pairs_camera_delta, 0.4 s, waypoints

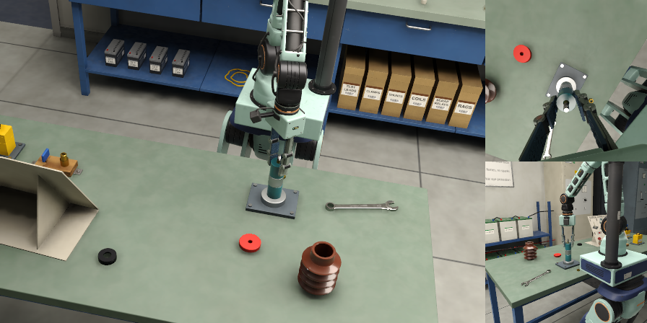R 96 5 1659, -8 76 64, -51 -58 63, 39. Base. Camera 1205, 8 -76 -64

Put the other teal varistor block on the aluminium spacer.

position x=+0 y=+0 z=+0 grip=+17
